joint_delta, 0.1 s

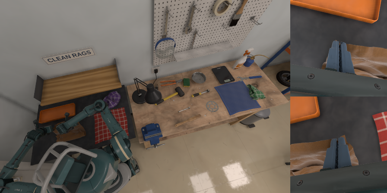R joints 102 4 -98 95 -110 92 -70, 486 32 145, 52 -17 -84, -33 -94 -1, 2. L joints 98 55 -97 107 75 -62 38, 551 208 142, 52 -18 -84, -33 -94 -1, 2. Torso joints 422. Base. Camera -163 -303 1218, 41 -23 -88, -55 -83 -4

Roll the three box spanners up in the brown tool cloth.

R512491507521506519521499 L508528507537496494509499 B500500500
